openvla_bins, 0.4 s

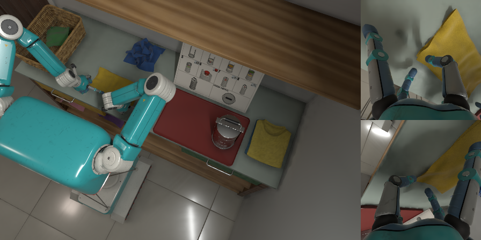R -272 -78 1405, 16 4 99, 43 -90 -4, 28, tips 0 -21 123, 97 0 108, 0 21 123, -90 0 114. L -493 -184 1452, 15 4 99, 43 -90 -3, 29, tips 0 21 123, 93 0 112, 0 -21 123, -97 0 108. Base. Camera 1330, 0 -34 -94

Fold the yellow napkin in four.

135 122 108 114 120 131 58 128 128 128 128 128 128 128 128 128 128 128 128 123 118 111 118 123 130 57 128 128 128 127 128 129 128 128 128 128 128 128 128 128 128
